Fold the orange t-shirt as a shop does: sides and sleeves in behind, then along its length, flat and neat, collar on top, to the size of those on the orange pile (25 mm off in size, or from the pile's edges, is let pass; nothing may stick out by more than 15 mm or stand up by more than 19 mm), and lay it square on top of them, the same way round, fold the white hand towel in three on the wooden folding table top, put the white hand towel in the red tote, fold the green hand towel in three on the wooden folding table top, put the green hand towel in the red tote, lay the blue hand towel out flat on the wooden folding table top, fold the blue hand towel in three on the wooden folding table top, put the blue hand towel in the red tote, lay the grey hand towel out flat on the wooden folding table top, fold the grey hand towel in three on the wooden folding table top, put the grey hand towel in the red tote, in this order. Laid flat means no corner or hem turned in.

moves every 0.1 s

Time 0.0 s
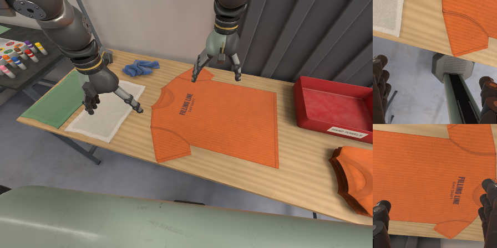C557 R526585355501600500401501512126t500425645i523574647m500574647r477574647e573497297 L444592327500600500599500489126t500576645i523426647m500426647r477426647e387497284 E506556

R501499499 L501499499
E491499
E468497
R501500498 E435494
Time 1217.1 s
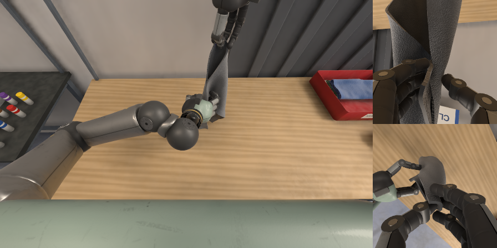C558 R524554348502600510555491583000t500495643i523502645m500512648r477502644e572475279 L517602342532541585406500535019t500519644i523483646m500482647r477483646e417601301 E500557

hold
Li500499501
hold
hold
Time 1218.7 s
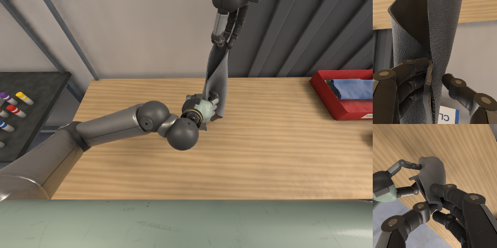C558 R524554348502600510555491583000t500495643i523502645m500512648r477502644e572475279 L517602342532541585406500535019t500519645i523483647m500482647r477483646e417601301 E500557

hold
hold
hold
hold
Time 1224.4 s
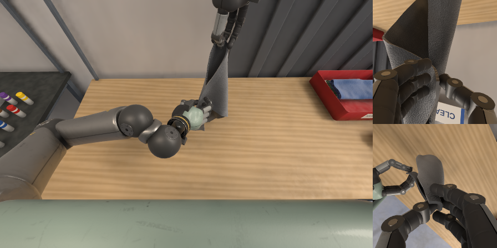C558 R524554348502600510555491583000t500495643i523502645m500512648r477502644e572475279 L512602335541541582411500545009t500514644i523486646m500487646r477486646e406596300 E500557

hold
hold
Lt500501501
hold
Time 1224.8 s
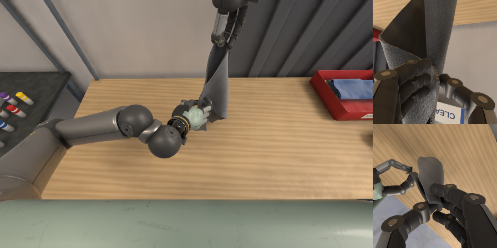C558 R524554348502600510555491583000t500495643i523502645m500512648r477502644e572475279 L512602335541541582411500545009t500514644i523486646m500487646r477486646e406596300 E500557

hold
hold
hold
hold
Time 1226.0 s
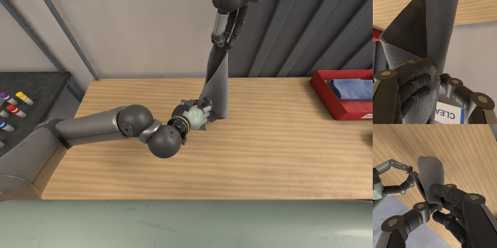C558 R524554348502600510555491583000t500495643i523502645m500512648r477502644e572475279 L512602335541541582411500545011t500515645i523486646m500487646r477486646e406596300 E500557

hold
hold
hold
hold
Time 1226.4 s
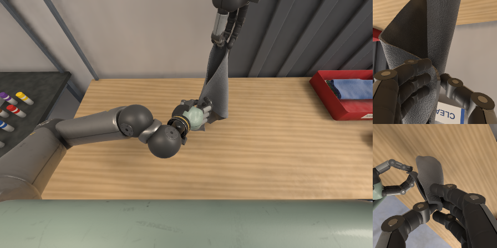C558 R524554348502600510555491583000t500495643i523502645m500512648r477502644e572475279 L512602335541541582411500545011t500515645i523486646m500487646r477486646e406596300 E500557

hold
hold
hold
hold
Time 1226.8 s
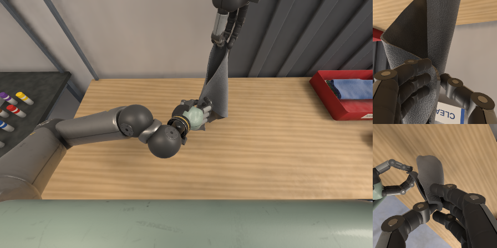C558 R524554348502600510555491583000t500495643i523502645m500512648r477502644e572475279 L512602335541541582411500545011t500515645i523486646m500487646r477486646e406596300 E500557

hold
hold
hold
hold
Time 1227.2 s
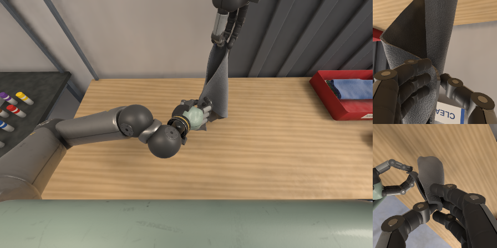C558 R524554348502600510555491583000t500495643i523502645m500512648r477502644e572475279 L512602335541541582411500545011t500515645i523486646m500487646r477486646e406596300 E500557

hold
hold
hold
hold
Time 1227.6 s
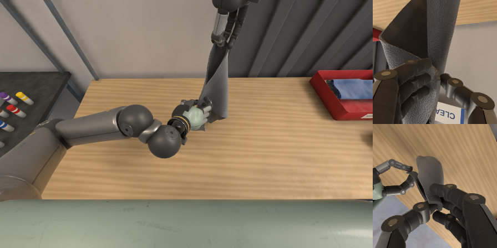C558 R524554348502600510555491583000t500495643i523502645m500512648r477502644e572475279 L512602335541541582411500545011t500515645i523486646m500487646r477486646e406596300 E500557

hold
hold
Lt500498499i500501500r500501500
Lt500494498i500502500m500502500r500502500
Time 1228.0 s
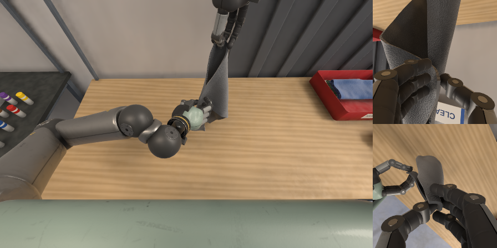C558 R524554348502600510555491583000t500495643i523502645m500512648r477502644e572475279 L512602335541541582411500545010t500514645i523487646m500487646r477486646e406596300 E500557

Lt500491496i500504499m500504499r500504499
Lt500491496i500505499m500505499r500505499
Lt500493497
Lm500504499r500503499
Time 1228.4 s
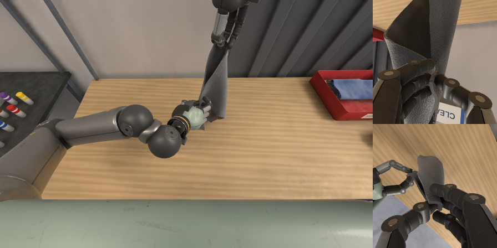C558 R524554348502600510555491583000t500495643i523502645m500512648r477502644e572475279 L512602335541541582411500545002t500508642i523491645m500488646r477491645e406596300 E500557

Lt500495498i500502499
hold
Li500501500r500501500
hold
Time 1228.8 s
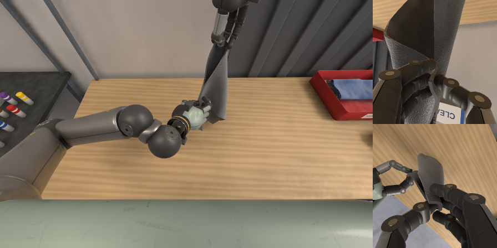C558 R524554348502600510555491583000t500495643i523502645m500512648r477502644e572475279 L512602335541541582411500545002t500507642i523493644m500488646r477492645e406596300 E500557

Lt500495498
Lm500505499
Li500501500r500501500
Lt500495498
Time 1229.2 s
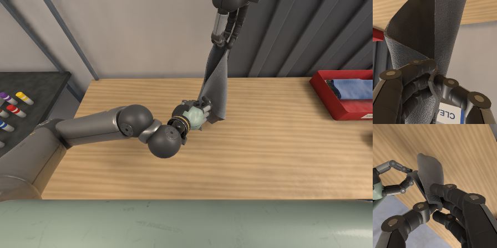C558 R524554348502600510555491583000t500495643i523502645m500512648r477502644e572475279 L512602335541541582411500545002t500507642i523493645m500488646r477492645e406596300 E500557

Lm500506498
hold
Lt500494498i500501500r500501500
hold
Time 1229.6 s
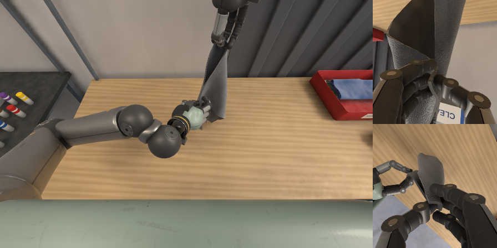C558 R524554348502600510555491583000t500495643i523502645m500512648r477502644e572475279 L512602335541541582411500545001t500507642i523494645m500488646r477493645e406596300 E500557

Lm500507498
Lr500502500
Li500501500
hold
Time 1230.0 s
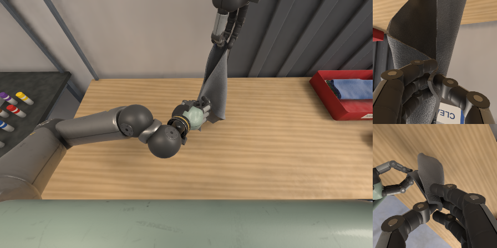C558 R524554348502600510555491583000t500495643i523502645m500512648r477502644e572475279 L512602335541541582411500545001t500506643i523494645m500488647r477494645e406596300 E500557

Lt500494498m500508498
Lr500501499
Lt500493497i500501500
R500499498500501500500 L500498499500501500500m500509497r500501499
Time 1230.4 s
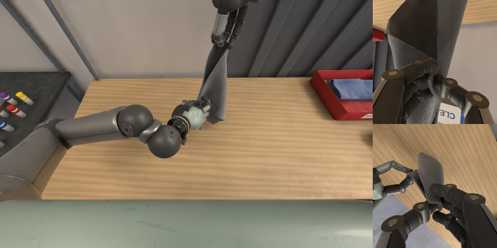C558 R524554348502600510555491583000t500495643i523502645m500512648r477502644e572475279 L512602335541541582411500545001t500506643i523495645m500488647r477495645e406596300 E500557

R500499498500504500500 L498497499500504500500
R500499499500506500500 L496497499500506500500e480462512
R500499499500507501500 L496498499499507501500e472442515
R501500499500508501500 L494498501499507501500e469432511
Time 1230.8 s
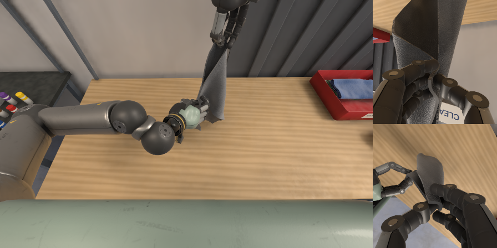C558 R524554348502600509562491578000t500495643i523502645m500512648r477502644e572475280 L511602335547541578414500552001t500506643i523496645m500488647r477495644e399581305 E500557

R501499498501508501500 L493496502499507500500e471443502
R501500498501509501500 L493497502499508500500e473465491
R501499498500512501500 L492496502499511500500e470478482
R501499499500514501500 L490494502500513500500
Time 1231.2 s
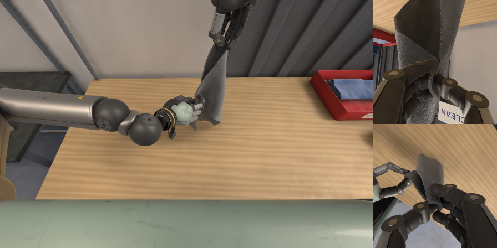C558 R524554347502599510571492570000t500495643i523502645m500512648r477502644e573476280 L508601337554542572420500560001t500506643i523496645m500488647r477495644e387563302 E500557

R500499499500515501500 L489494503500514501500
R501499499501515502500 L489494503499515501500
R502500498501515502500 L490495503499514501500
R502500498500515501500 L492495502499513501500
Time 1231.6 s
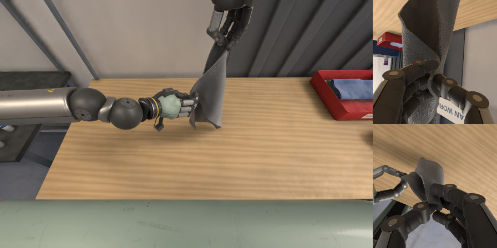C558 R525554348502599510585493552000t500495643i523502645m500512648r477502644e575477282 L504599338568544559434500575001t500506643i523496645m500488647r477495644e376558292 E500557

R501500498500515501500 L492495502499512502500
R501500497500515502500 L492495502499511503500
R502500497500515502500 L492495502499510503500
R502500497500515501500 L493495502498510503500
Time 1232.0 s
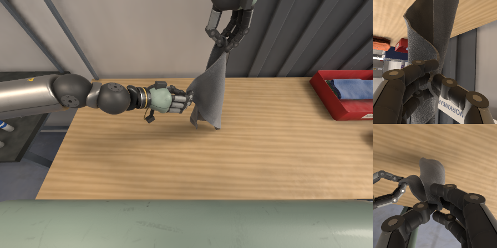C558 R525554347502600510595495532000t500495643i523502645m500512648r477502644e575478283 L500597339576547546448499586001t500506643i523496645m500487647r477495644e371554287 E500557

R502500497499515501500 L493495502498510503500
R501500497499515502500 L493495502499511503500
R501500497500515502500 L493495503499510503500
R502500496500515501500 L493494502499510503500
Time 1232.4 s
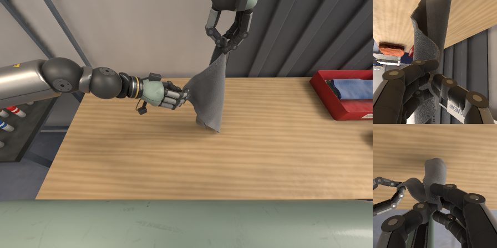C558 R525554346502600508600498506000t500495643i523502645m500512648r477502644e576480285 L496595340580551531464500593001t500506643i523496645m500487648r477495644e370551286 E500557

R502500496500515501500e499498498 L493494501498510503500e501490501
R501501496500515502500e498496496 L493494501498509503500e502489503
R501501495500515502500 L494493500499507505500
R501501495499515501500 L494493500499506507500
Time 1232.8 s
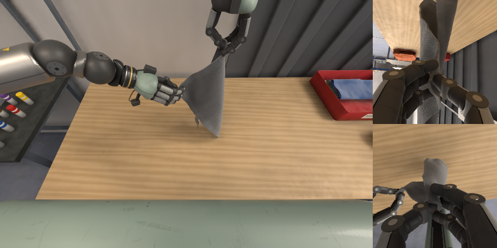C558 R525555345502600508599500483000t500495643i523502645m500512648r477502644e577479284 L492592341580556519477500597001t500506643i523496645m500487648r477495644e370547286 E500557

R502501495499515501500 L494493499499506507500
R501502495500515501500 L493492499499505507500
R501502494500515501500e500499499 L493492499499505508500
R501501493499515501500e498497496 L493491498499505508500
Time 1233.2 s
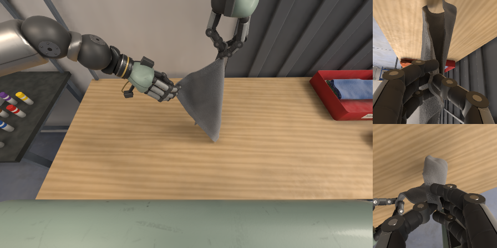C558 R525556343502600507592501461000t500495643i523502645m500512648r477502644e578480284 L489590341575565512484500599001t500506643i523496645m500487648r477495644e372541288 E500557

R501500493499515501500e500499498 L494492498499505507500
R501501494500515502500e502502502 L493492498499505507500
R501502494500515501500e504504504 L493492498499505507500
R502503493499515501500e504505505 L494491497499505508500
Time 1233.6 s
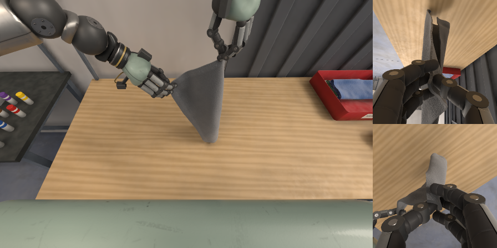C558 R525557341501600506582502443000t500495643i523502645m500512648r477502644e579480284 L486587341569572506491500600001t500506643i523496645m500487648r477495644e375536291 E500557

R501503492499515501500e504503503 L494490494499504510500
R501502490499515501500e502499498 L495489491500502511500
R501502488499515501500e502497495 L495489489500501511500
R501502487499515501500 L495489488500502511500
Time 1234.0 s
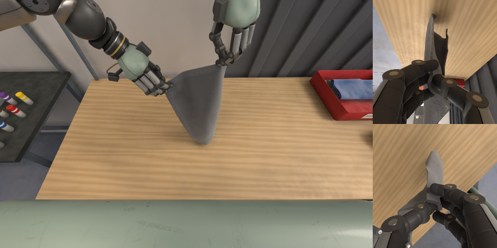C558 R525558338501600504567502426000t500495643i523502645m500512648r477502644e581479282 L482583338559581502496500600001t500506643i523496645m500487648r477495644e379528292 E500557

R501503488499515501500 L495489488500502512500
R501504489499515501500 L496489489499502512500e516473504
R502504489499515501500 L496488489499501512500
R502503488499515501500 L496487488500501512500
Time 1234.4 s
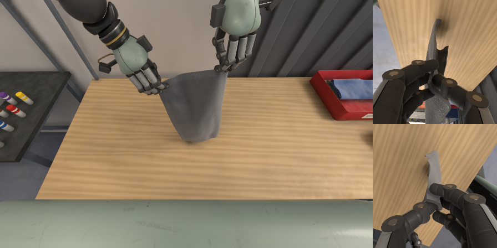C558 R525560333501600503548502413000t500495643i523502645m500512648r477502644e584481283 L480578333544590501498500600001t500506643i523496645m500487648r477495644e385517294 E500557

R501503486499515500500e505502500 L497487486500501512500e520470501
R500504485500515500500e503498496 L497486486500501513500e524463497
R500504485500515500500e503497494 L498484485500501515500e528460495
R501504485499515501500e505500497 L499484484499500515500e532461493
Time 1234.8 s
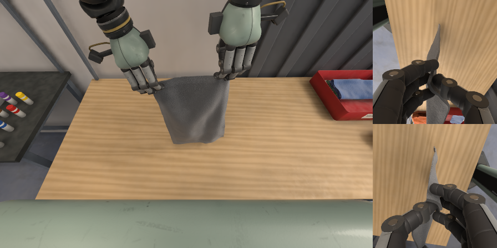C558 R525562327501600502524502403000t500495643i523502645m500512648r477502644e587481281 L477572327523597500500500600001t500506643i523496645m500487648r477495644e394503292 E500557

R501505485499515501500 L500485485499500515500e534462491
R501505487499515500500 L499486487500500514500e534464489
R501504489499512500500 L499487489500500511500e528472489
R500502490499507500500 L499490491500500508500e520481492
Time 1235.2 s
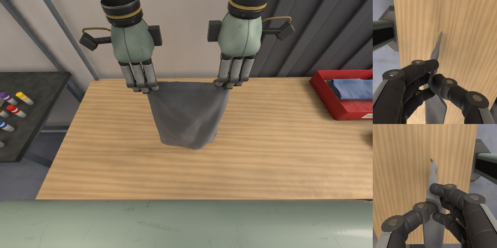C558 R525565322500600500503500400000t500495643i523502645m500512648r477502644e589482281 L476566322503600500499500600001t500506643i523496645m500487648r477495644e406488287 E500557

R500501494499503500500 L499495494e511491496
R499499497500501500500
hold
hold
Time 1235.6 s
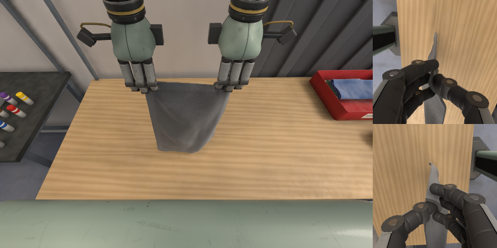C558 R525565321500600500500500400000t500495643i523502645m500512648r477502644e590482281 L476565321500600500499500600001t500506643i523496645m500487648r477495644e409485286 E500557

hold
hold
hold
hold
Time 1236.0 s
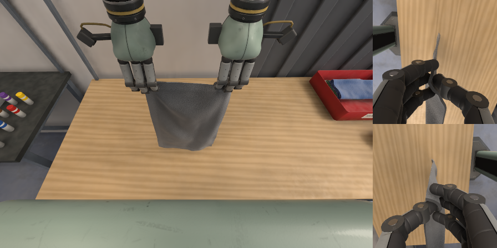C558 R525565321500600500500500400000t500495643i523502645m500512648r477502644e590482281 L476565321500600500499500600001t500506643i523496645m500487648r477495644e409485286 E500557

hold
hold
R500500499
hold
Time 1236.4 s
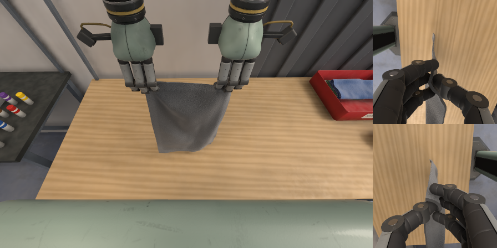C558 R525565321500600500501500400000t500495643i523502645m500512648r477502644e590482281 L476565321500600500499500600001t500506643i523496645m500487648r477495644e409485286 E500557

hold
hold
hold
hold
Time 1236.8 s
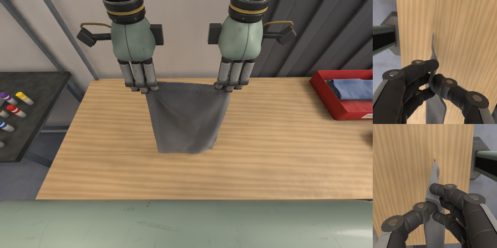C558 R525565321500600500501500400000t500495643i523502645m500512648r477502644e590482281 L476565321500600500499500600001t500506643i523496645m500487648r477495644e409485286 E500557

hold
hold
hold
hold
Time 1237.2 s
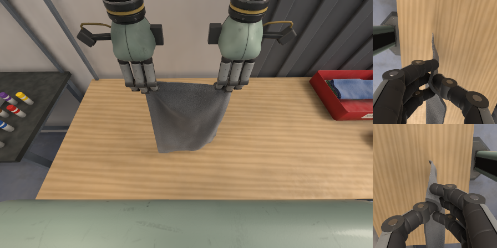C558 R525565321500600500501500400000t500495643i523502645m500512648r477502644e590482281 L476565321500600500499500600001t500506643i523496645m500487648r477495644e409485286 E500557

hold
hold
hold
hold
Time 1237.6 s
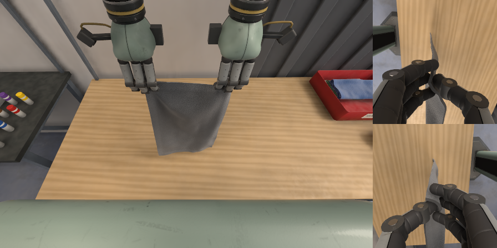C558 R525565321500600500501500400000t500495643i523502645m500512648r477502644e590482281 L476565321500600500499500600001t500506643i523496645m500487648r477495644e409485286 E500557

hold
hold
hold
hold
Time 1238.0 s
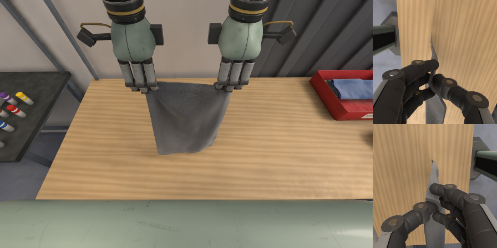C558 R525565321500600500501500400000t500495643i523502645m500512648r477502644e590482281 L476565321500600500499500600001t500506643i523496645m500487648r477495644e409485286 E500557

hold
hold
hold
hold
